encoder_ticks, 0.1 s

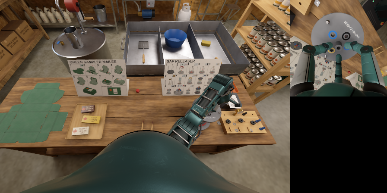R joints 42 37 81 -19 -86 -152, 453 -378 222, -2 5 -100, -27 96 5, 37, tips 0 -27 152, 23 13 152, -23 13 152. Torso joints 779. Base. Head 1 57. Camera 100 1 860, 54 1 -84, 3 -100 0
2523,2473,2970,1829,1065,318,37,0,-27,152,23,13,152,-23,13,152,779,0,0,2048,2065,2700

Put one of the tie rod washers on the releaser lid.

2523,2476,3028,1827,1006,302,34,0,-25,152,21,12,152,-21,12,152,779,0,0,2048,2065,2700
